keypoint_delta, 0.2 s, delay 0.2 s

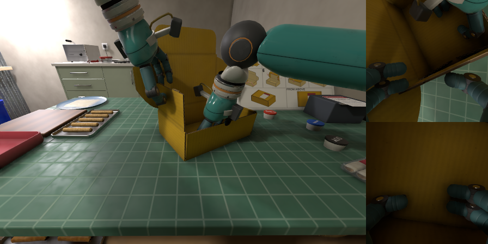R 71 211 329, -13 96 26, 71 -10 70, 47, tips 0 -32 129, 12 32 130, -12 32 131. L -42 80 336, 32 87 38, -1 40 -92, 44, tips 0 30 130, 12 -32 130, -12 -30 131. Base. Head 0 26. Camera 218, 0 43 90, 100 0 0

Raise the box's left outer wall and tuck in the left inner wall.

R500508499499501497505499503t500498502i500500500m500500500 L504504482484496533506483514t500499501i500500500m500498499 B500500500 E501500
